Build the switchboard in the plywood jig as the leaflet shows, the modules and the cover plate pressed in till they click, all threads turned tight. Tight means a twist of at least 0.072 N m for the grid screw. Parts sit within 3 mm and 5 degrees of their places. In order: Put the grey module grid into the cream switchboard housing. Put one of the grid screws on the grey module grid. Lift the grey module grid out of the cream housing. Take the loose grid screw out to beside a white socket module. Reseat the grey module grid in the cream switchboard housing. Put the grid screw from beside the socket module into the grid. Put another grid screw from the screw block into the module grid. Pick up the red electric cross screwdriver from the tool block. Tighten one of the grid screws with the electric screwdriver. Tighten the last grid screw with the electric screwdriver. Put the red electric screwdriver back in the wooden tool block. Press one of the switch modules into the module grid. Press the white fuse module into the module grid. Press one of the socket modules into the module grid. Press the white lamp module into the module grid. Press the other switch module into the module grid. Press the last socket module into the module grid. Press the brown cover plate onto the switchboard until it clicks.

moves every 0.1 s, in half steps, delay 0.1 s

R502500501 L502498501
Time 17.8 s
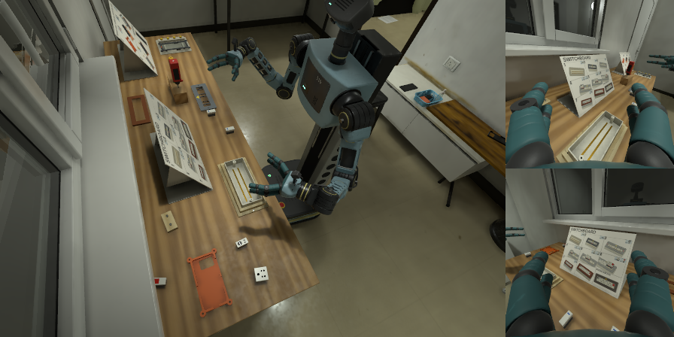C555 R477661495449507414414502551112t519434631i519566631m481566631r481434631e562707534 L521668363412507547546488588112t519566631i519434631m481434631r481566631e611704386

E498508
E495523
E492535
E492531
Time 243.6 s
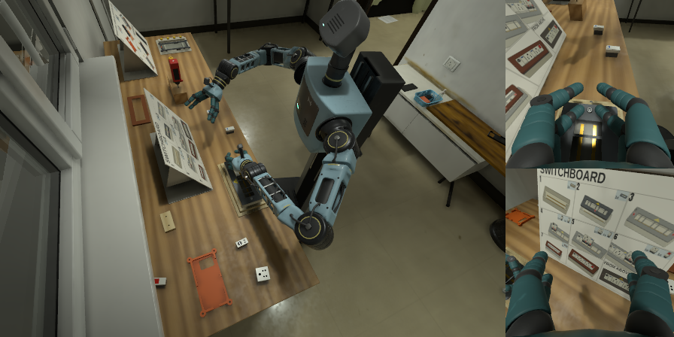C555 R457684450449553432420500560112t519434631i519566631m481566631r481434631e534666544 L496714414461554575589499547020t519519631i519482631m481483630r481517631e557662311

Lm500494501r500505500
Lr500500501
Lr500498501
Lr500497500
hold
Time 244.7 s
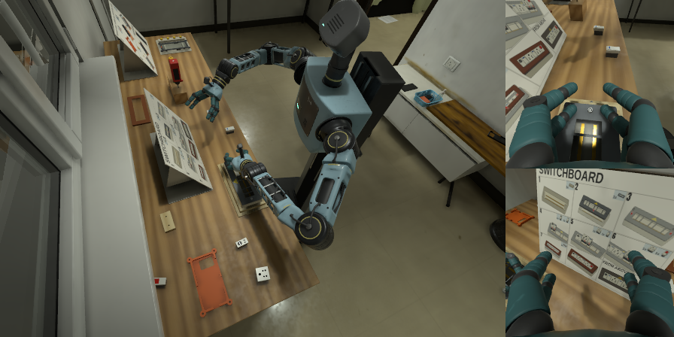C555 R456684452448553433421500561101t519442632i519559632m481559632r481441631e535666545 L495712414461554574588499547042t519530632i519472632m481468631r481528631e557662311

R494490616493522505500t500510500i500489500m500490500r500511500 L477436432500498502500m500498500
R499490629497524506500t500511500i500489500m500489500r500512500 L464444406500496502500
R498490633499526504500t500511500i500489500m500489500r500511500 L458452391m500503500
R494492634500528502500t500502500i500495500m500495500r500505500 L455460383502496500500m500502500
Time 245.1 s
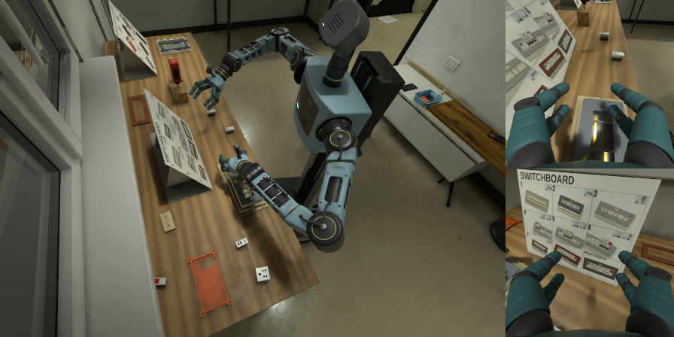C555 R455683471439549438429500570076t519454632i519546631m481547631r481454631e545651554 L491703403460555574588500548057t519537631i519464631m481461631r481537631e561654307

R484492635500530500500t500502500i500497500m500497500r500503500e544384504 L454466381502496500500
R471494635500532502500t500502500i500497500m500498500r500503500 L454472379502494502500
R461498636499532504500t500507500i500492500m500492500r500509500 L454476379502494502500
R453502635499534504500t500500499i500498500m500498500r500502500 L454482379
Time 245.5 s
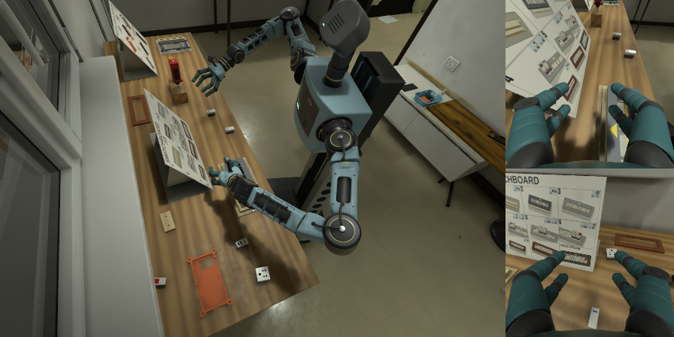C555 R452682493429548448441500581067t519458631i519542631m481542631r481459631e554630556 L483697383458554573587500550057t519537631i519463631m481462631r481537631e569649305

R449506634499534504500t500504499i500492499m500492499r500507499 L454488379502496500500
R448508632497532504500t500499500i500502500m500501500r500497500 L454494381502496502500
R446508630497530504500 L455500385500494502500
R442506625500526502500 L463504402
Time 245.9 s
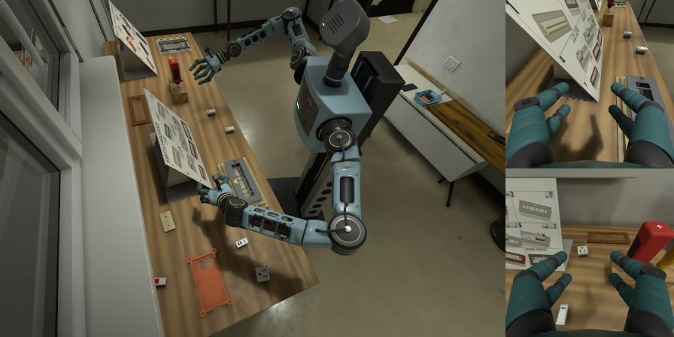C555 R443683515420546462457500590060t519461631i519537631m481537631r481463631e556631556 L475696363456553572586500552057t519537631i519463631m481462631r481537631e571648304

R444504617500522498500m500502500 L472506424
R450502598503518496500 L484504453
R459500575503512496500 L493502477500498500500
R475502547
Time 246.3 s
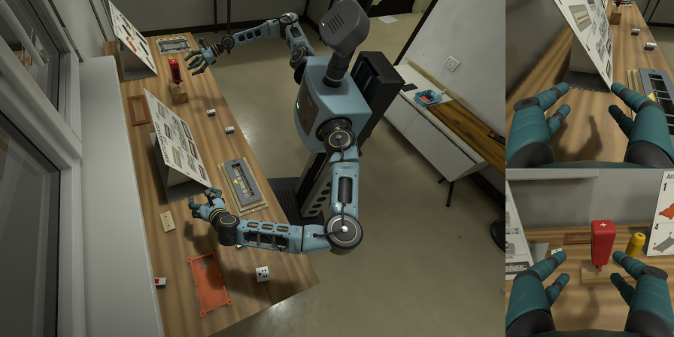C555 R434683534416546472468500595064t519460631i519540631m481540631r481460631e554636557 L470697351455553572585500553057t519537631i519463631m481462631r481537631e570649305

R489500523500504498500
hold
hold
hold
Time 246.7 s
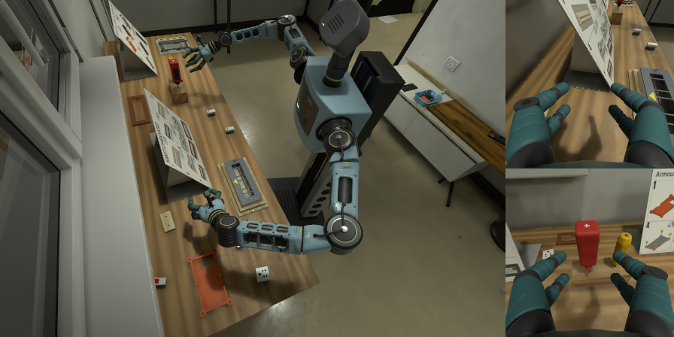C555 R431683538416547474470501596064t519460631i519540631m481540631r481460631e552638556 L470697350455553571584500554057t519537631i519463631m481462631r481537631e570649305

hold
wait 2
R503500496
hold
hold
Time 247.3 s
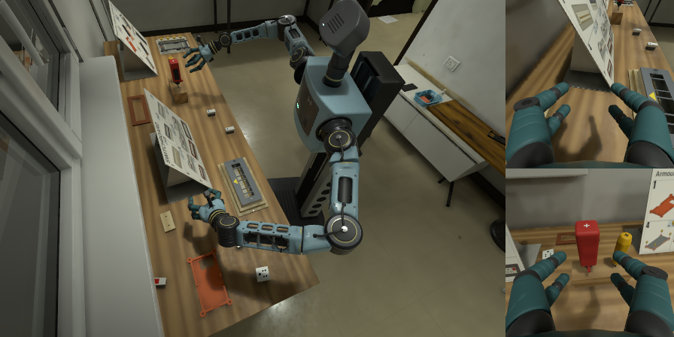C555 R431683538416548474471500596064t519460631i519540631m481540631r481460631e552639556 L470697350455553571584500554057t519537631i519463631m481462631r481537631e570649305

hold
hold
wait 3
R494506499499494504500
R482514498499488510500
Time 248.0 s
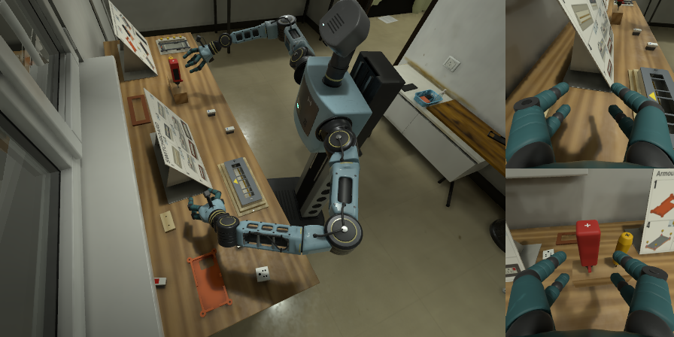C555 R431683538416547474470500595064t519460631i519540631m481540631r481460631e552639556 L470697350455553571584500554057t519537631i519463631m481462631r481537631e570649305

R469522494496484514500
R457526488496486514500
R448530483497490510500
R443528476
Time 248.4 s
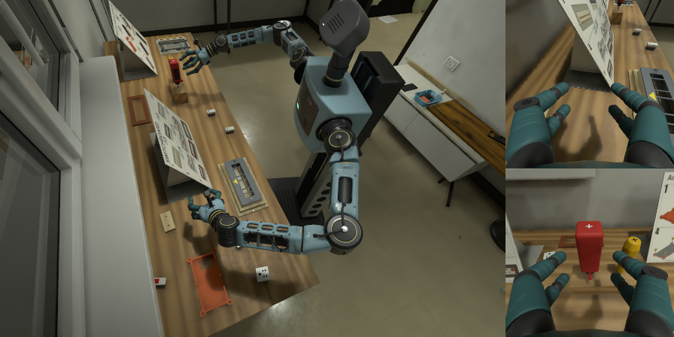C555 R425687536416542466463500593064t519460631i519540631m481540631r481460631e547644555 L470697350455553571584500554057t519537631i519463631m481462631r481537631e570649305

R447526477
R456520480
R472512486
R487506492
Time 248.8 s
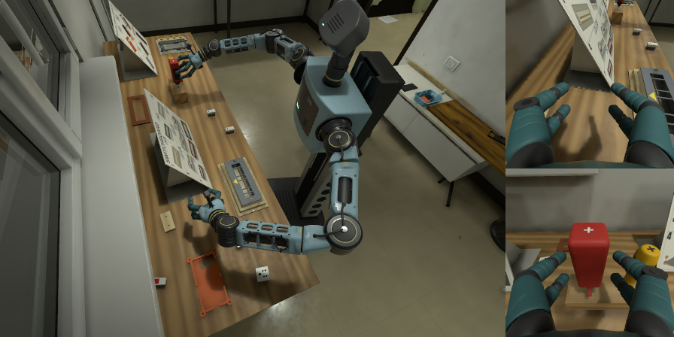C555 R417691533416540464461500592064t519460631i519540631m481540631r481460631e539653551 L470697350455553571584500554057t519537631i519463631m481462631r481537631e570649305

hold
hold
hold
hold
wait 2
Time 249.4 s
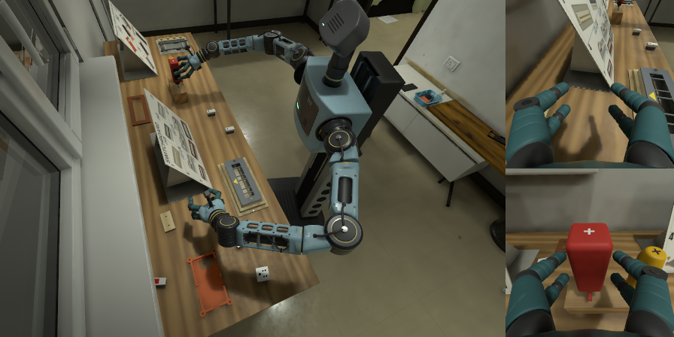C555 R415692532416540465461500592064t519460631i519540631m481540631r481460631e537654550 L470697350455553571584500554057t519537631i519463631m481462631r481537631e570649305

Rt500511500i500488500m500488500r500512500
hold
Rt500512500i500488500m500488500r500512500
Rt500502499i500498499m500498499r500502499
Rt500511497i500485496m500485496r500515496
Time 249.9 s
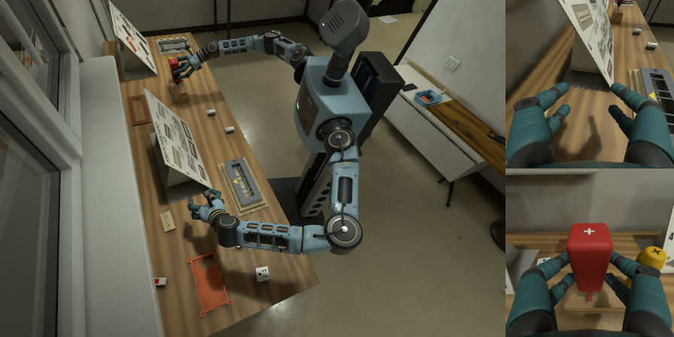C555 R415692532416540465461500592041t519471631i519529631m481529631r481471631e537654550 L470697350455553571584500554057t519537631i519463631m481462631r481537631e570649305

Rt500523492i500467487m500467487r500533487
Rt500534485i500452473m500453473r500547473
Rt500534484i500452470m500452470r500548470
R502488500
R502468500i500452470r500547471
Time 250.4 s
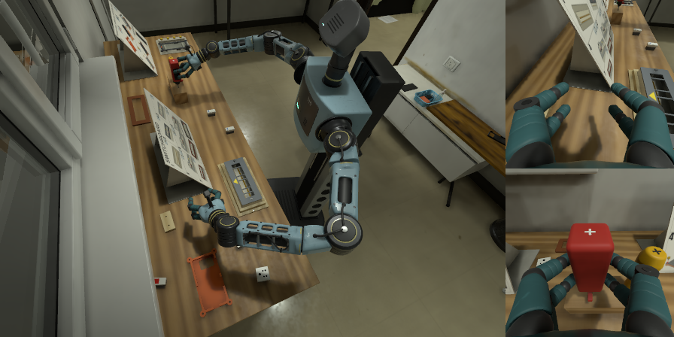C555 R415692532416540465461500592035t519475630i519526630m481526630r481475630e537654550 L470697350455553571584500554057t519537631i519463631m481462631r481537631e570649305

R502440500
R504414501
R507396495
R510388487502498500500
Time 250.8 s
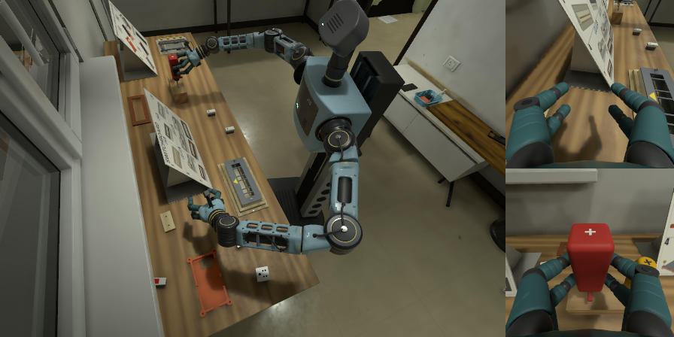C555 R415685532416540465461500592035t519475630i519526630m481526630r481475630e538651551 L470697350455553571584500554057t519537631i519463631m481462631r481537631e570649305

R523404463500492502500
R540438427500486502500
R557470397500482502500
R565488378500478502500
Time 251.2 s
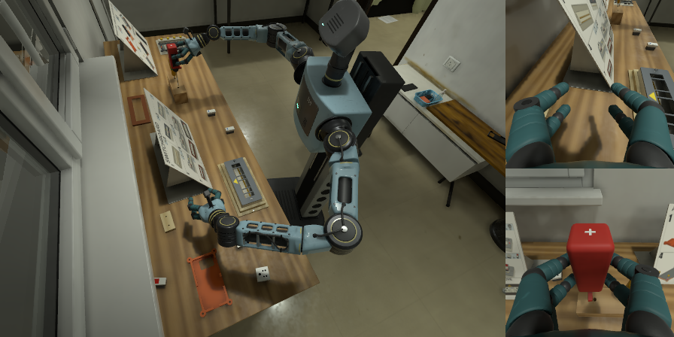C555 R418670527417540462459500591035t519475630i519526630m481526630r481475630e541646553 L470697350455553571584500554057t519537631i519463631m481462631r481537631e570649305

R566496370498474502500
R567500368498472502500
R565500368498470502500
R565500366498470502500
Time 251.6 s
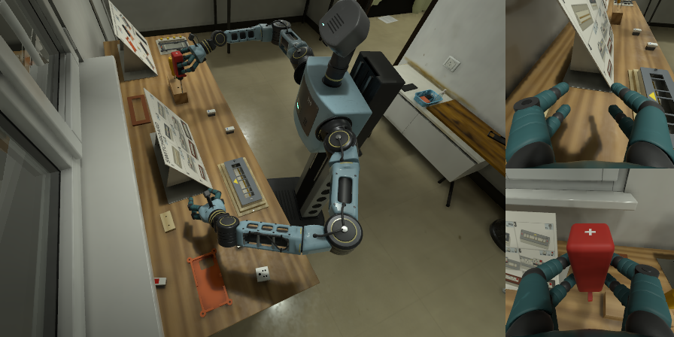C555 R428669507422539452447499585035t519475630i519526630m481526630r481475630e545643554 L470697350455553571584500554057t519537631i519463631m481462631r481537631e570649305

R565496366498468502500
R565496366498468502500
R565496366498468502500
R567494368498468502500e469516488
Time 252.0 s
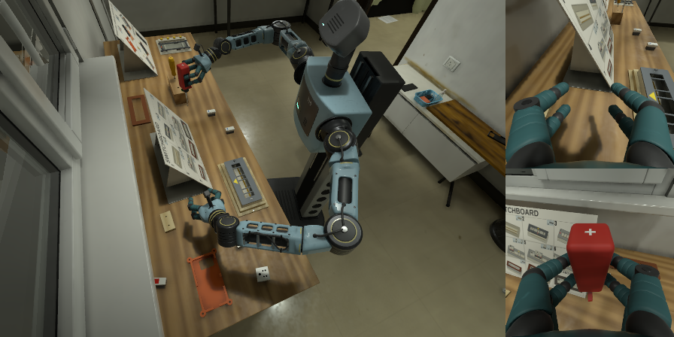C555 R438669485430538439434499575035t519475630i519526630m481526630r481475630e544644554 L470697350455553571584500554057t519537631i519463631m481462631r481537631e570649305

R569494368498466502500e464514485
R570490370498466502500
R572492371498468500500
R574490371498470500500
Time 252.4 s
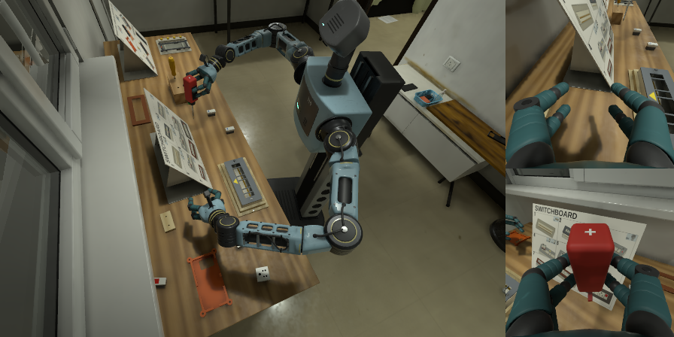C555 R449668463442537428422499562035t519475630i519526630m481526630r481475630e540646552 L470697350455553571584500554057t519537631i519463631m481462631r481537631e570649305

R578492373498470500500
R580490376498470500500
R581492378498472500500
R583494380500474500500
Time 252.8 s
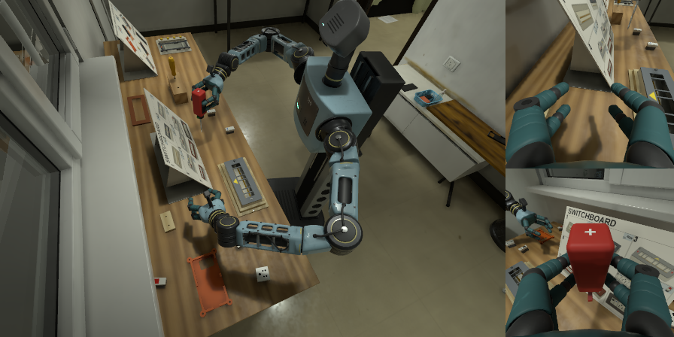C555 R461667442455537419412500548035t519475630i519526630m481526630r481475630e532650548 L470697350455553571584500554057t519537631i519463631m481462631r481537631e570649305

R585496382500476500500e438524449
R587496383500478500500
R588498385500480500500
R590500385502482500500
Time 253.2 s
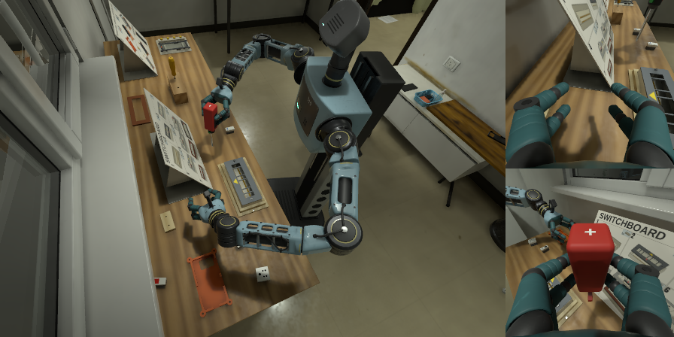C555 R474667422467537413407500536035t519475630i519526630m481526630r481475630e522655540 L470697350455553571584500554057t519537631i519463631m481462631r481537631e570649305

R592502387502482500500
R594502388502484500500
R594504388502486498500e448538392
R594504388502488498500e453534383
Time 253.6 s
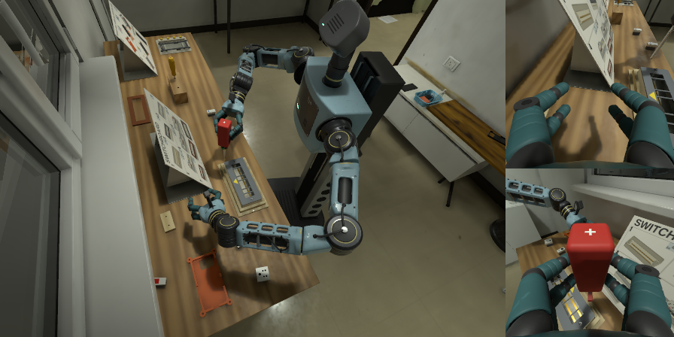C555 R488667402476539411403499526035t519475630i519526630m481526630r481475630e511662526 L470697350455553571584500554057t519537631i519463631m481462631r481537631e570649305

R594504390502488498500e460528377
R594502390502488500500
R592504391500488500500
R587508393500488500500
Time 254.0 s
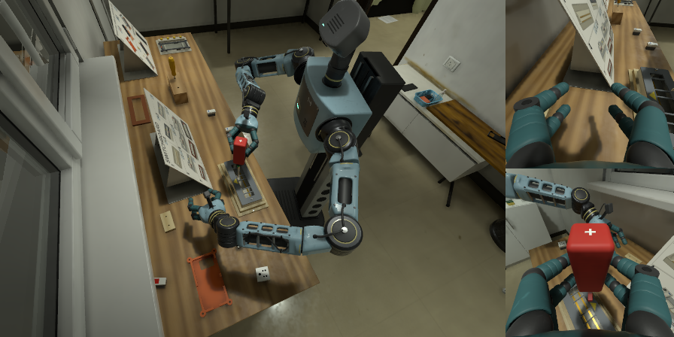C555 R503668383482540410402500519035t519475630i519526630m481526630r481475630e504667506 L470697350455553571584500554057t519537631i519463631m481462631r481537631e570649305

R572524413500490500500
R548542446e512528445
R525546477e511522481
Re508516499
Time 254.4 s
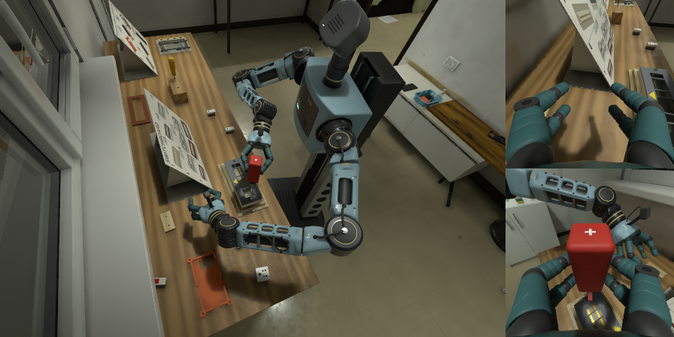C555 R515672368487541410401500514035t519475630i519526630m481526630r481475630e504671489 L470697350455553571584500554057t519537631i519463631m481462631r481537631e570649305

R504514503t500532486
hold
hold
hold
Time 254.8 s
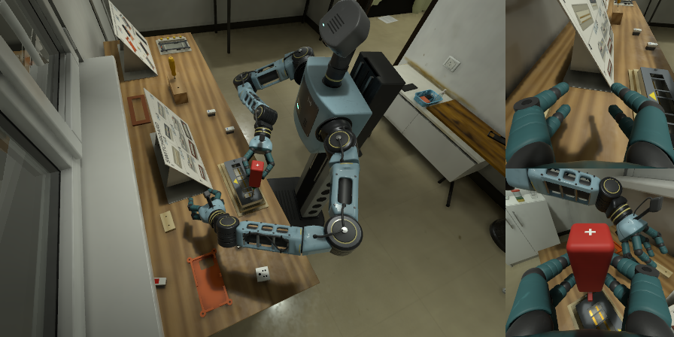C555 R516676367488540409401500513035t519475630i519526630m481526630r481475630e505673488 L470697350455553571584500554057t519537631i519463631m481462631r481537631e570649305

hold
hold
R501498504
R501498506
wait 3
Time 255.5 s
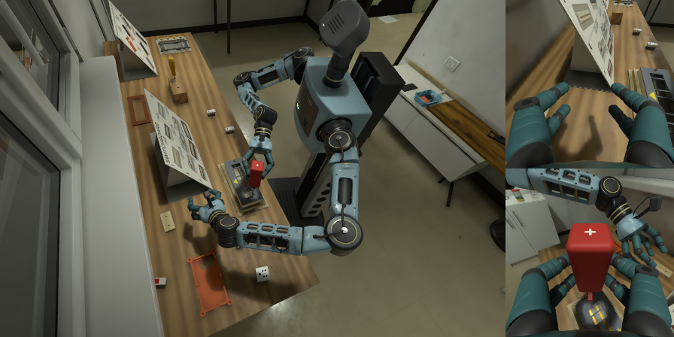C555 R516676367488541409401500513035t519475630i519526630m481526630r481475630e505673489 L470697350455553571584500554057t519537631i519463631m481462631r481537631e570649305

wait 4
R500508502502498500500
R500518500504498501500
R500522500
R502522502
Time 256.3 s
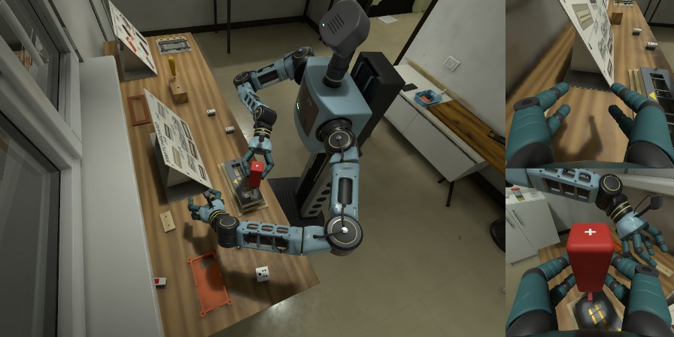C555 R516677367488542410401500513035t519475630i519526630m481526630r481475630e505673489 L470697350455553571584500554057t519537631i519463631m481462631r481537631e570649305

R502518502
R501516504
R500518502
hold
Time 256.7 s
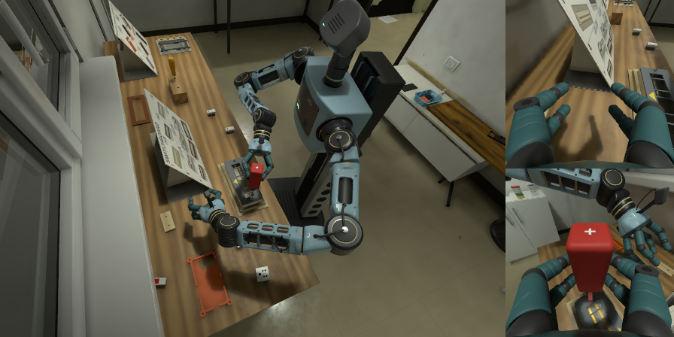C555 R516679367489541410401499512035t519475630i519526630m481526630r481475630e506675489 L470697350454553571584500554057t519537631i519463631m481462631r481537631e570649305

Rt500533484
hold
R498518500
hold
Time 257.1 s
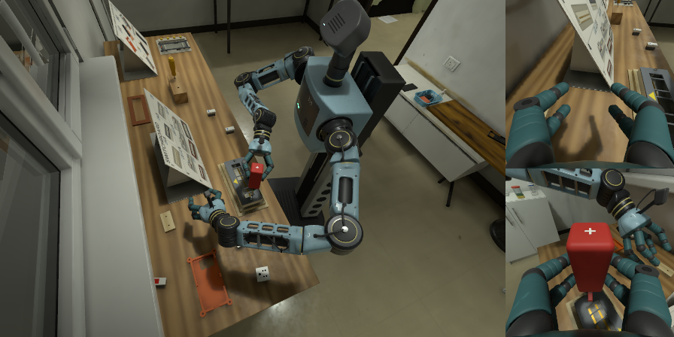C555 R516679367489541410401499512035t519475630i519526630m481526630r481475630e506675489 L470697350455553571584500554057t519537631i519463631m481462631r481537631e569649305

hold
hold
hold
hold
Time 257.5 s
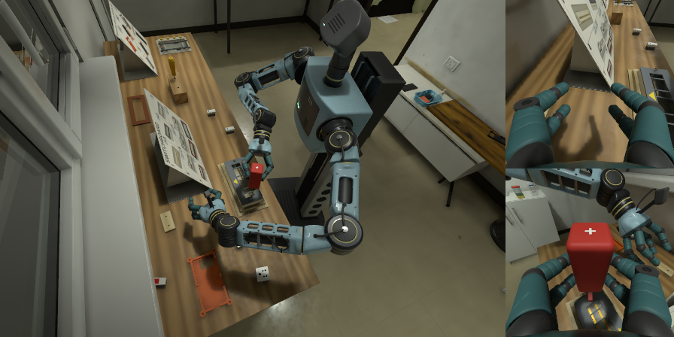C555 R516680367489541410401499512035t519475630i519526630m481526630r481475630e506675489 L470697350455553571584500554057t519537631i519463631m481462631r481537631e569649305

hold
hold
R500516500
hold
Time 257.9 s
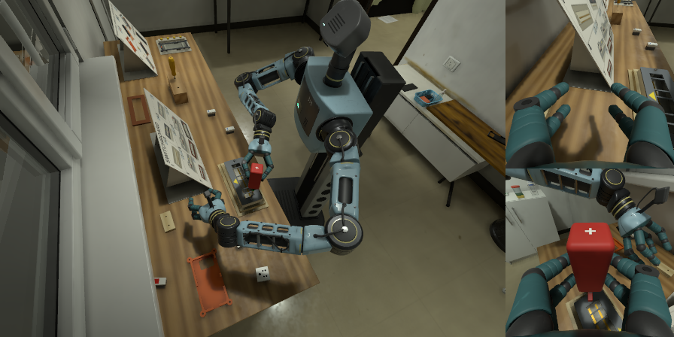C555 R516680367489541410401499512035t519475630i519526630m481526630r481475630e506675489 L470697350454553571584500554057t519537631i519463631m481462631r481537631e569649305

R500516502
hold
R498516502
hold
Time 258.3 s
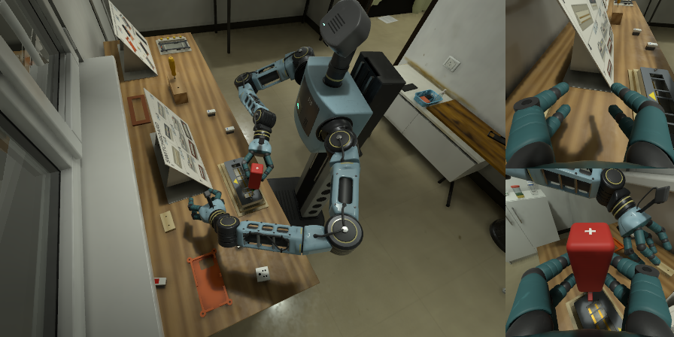C555 R516680367488541410401499512035t519475630i519526630m481526630r481475630e506675490 L470697350454553571584500554057t519537631i519463631m481462631r481537631e569649305

R498516500
hold
R500516500
hold
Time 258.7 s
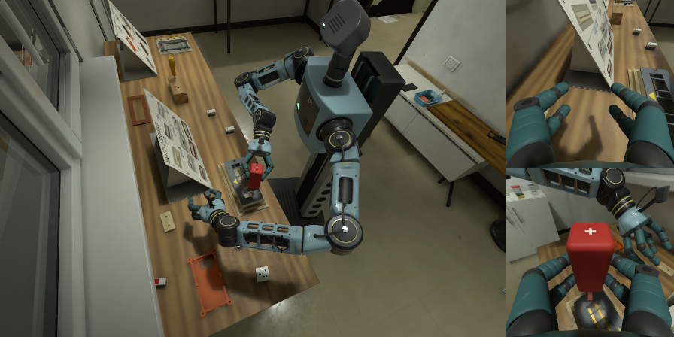C555 R516680367489541410401499512035t519475630i519526630m481526630r481475630e506675490 L470697350454553571584500554057t519537631i519463631m481462631r481537631e569649305

R500516500
hold
hold
hold
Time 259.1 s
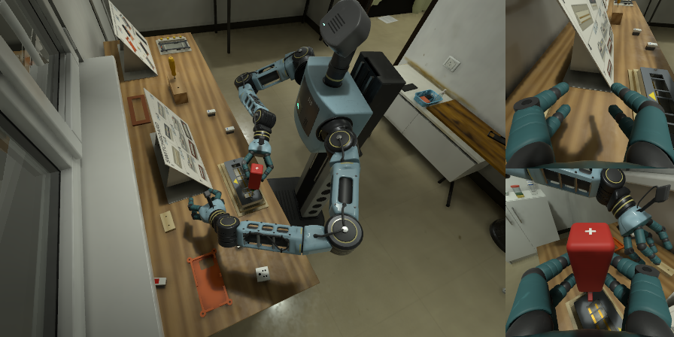C555 R516681367489541410401499512035t519475630i519526630m481526630r481475630e506675490 L470697350455553571584500554057t519537631i519463631m481462631r481537631e569649305

hold
hold
hold
hold
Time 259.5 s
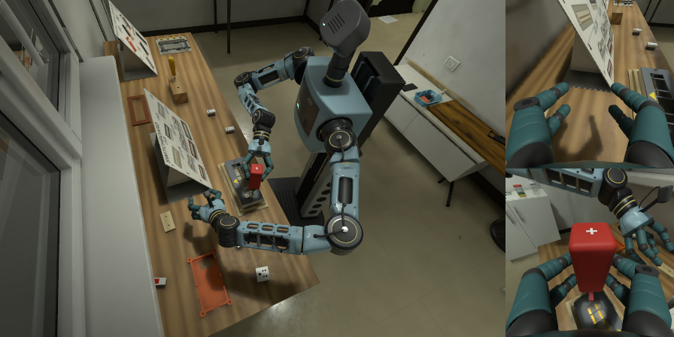C555 R516681367490541409401498510035t519476629i519527631m481527631r481476630e506675490 L470697350455553571584500554057t519537631i519463631m481462631r481537631e569649305

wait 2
R498510502502504498500
R498506502502502498500
R498504502502496498500
R498504502502492498500
R498500502500490498500e487476506
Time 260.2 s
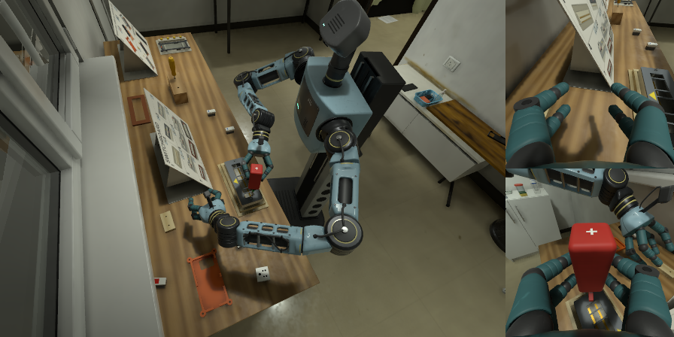C555 R516680367492542410400498509035t519476629i519527631m481527631r481476630e505674490 L470697350455553571584500554057t519537631i519463631m481462631r481537631e569649305

R500496502500492498500
R499490504
R501482504
R501464504
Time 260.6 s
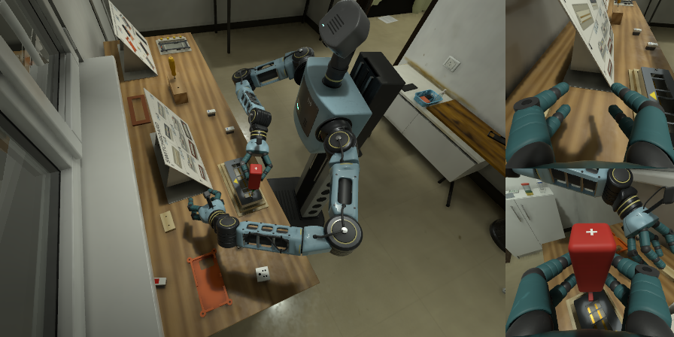C555 R516680367496542410400499504035t519476629i519527631m481527631r481476630e503671491 L470697350455553571584500554057t519537631i519463631m481462631r481537631e570649305

R498450512500498500500
R487442539500496500500
R472442571500492500500
R458450599500490500500e496442606
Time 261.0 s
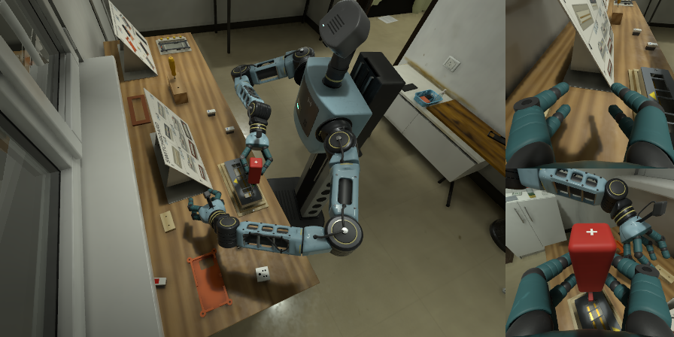C555 R514673370497543410400500503035t519476629i519527631m481527631r481476630e502667492 L470697350455553571584500554057t519537631i519463631m481462631r481537631e570649305

R452456615498488500500e509442624
R449468622498488500500e525448631
R449478624500486500500
R449490624500486502500
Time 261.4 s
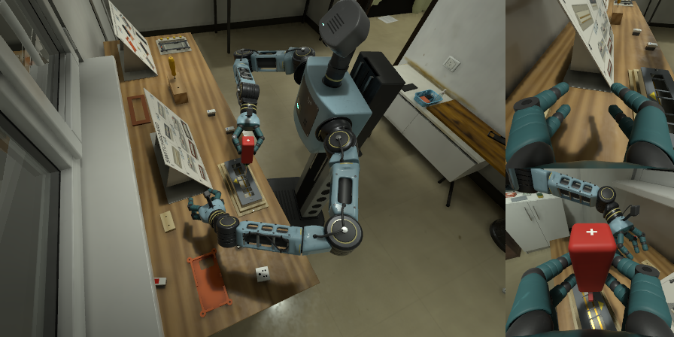C555 R507666389503542409400500496035t519476629i519527631m481527631r481476630e503658511 L470697350455553571584500554057t519537631i519463631m481462631r481537631e570649305

R447500622500486500500
R452518615498488500500
R458534601498490500500
R472548571500492500500
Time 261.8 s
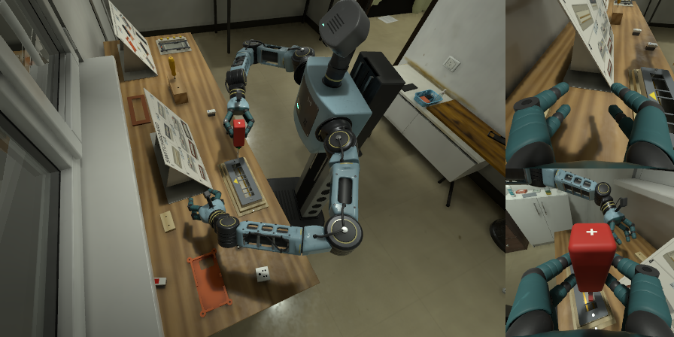C555 R499667408510542410401500489035t519476629i519527631m481527631r481476630e512656529 L470697350455553571584500554057t519537631i519463631m481462631r481537631e570649305

R485552538
R496540516
hold
hold
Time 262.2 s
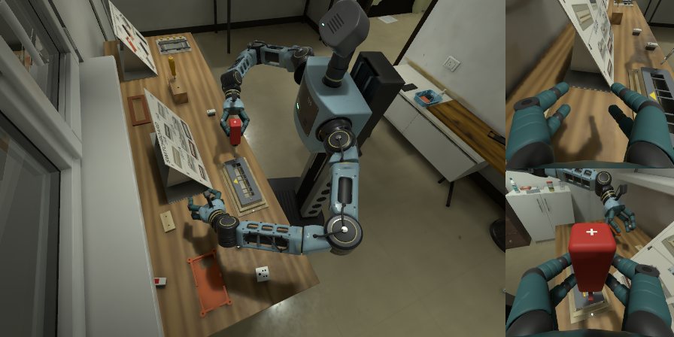C555 R496675414512542410401500486035t519476629i519527631m481527631r481476630e518659534 L470697350455553571584500554057t519537631i519463631m481462631r481537631e570649305

hold
hold
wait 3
R502508500500500502500
R504518499499500504500
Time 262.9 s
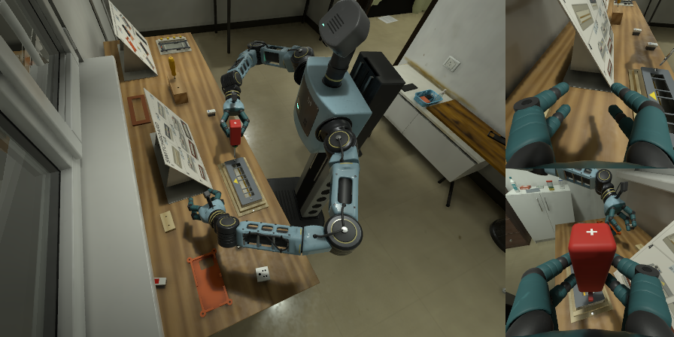C555 R496675415512543410401500486035t519476629i519527631m481527631r481476630e518660535 L470697350455553571584500554057t519537631i519463631m481462631r481537631e570649305

R504524499
R504522501
R504520503
R504516503
